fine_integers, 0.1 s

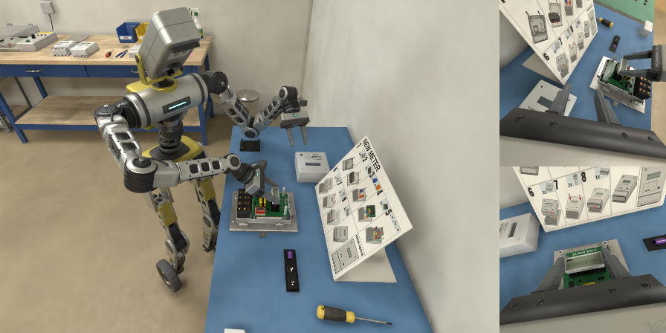R 515 110 982, 54 54 -64, 71 -70 0, 69. L 442 323 1062, 66 -38 -65, -50 -87 0, 44. Base. Camera 1007 -485 1737, -56 53 -64, 69 72 0
51505,10970,98172,-23865,-9969,-11114,6874,44158,32298,106231,25773,-6919,11946,4376,0,0,0

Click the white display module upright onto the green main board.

51403,10938,97461,-23761,-9906,-11222,5875,44156,32297,106224,25772,-6918,11944,4376,17,0,1
